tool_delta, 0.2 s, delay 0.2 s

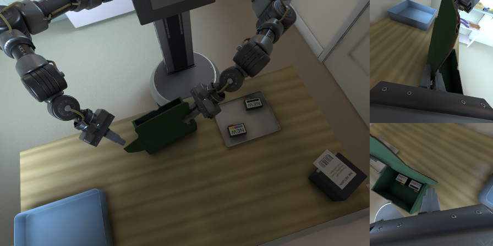R -280 702 222, 54 80 -25, -42 0 -91, 0. L -62 713 306, -74 57 -35, -42 1 91, 7. Base. Camera 872, -8 92 37, 100 9 0

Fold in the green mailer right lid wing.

R528546505520497473500 L497499502500499500493 B500500500
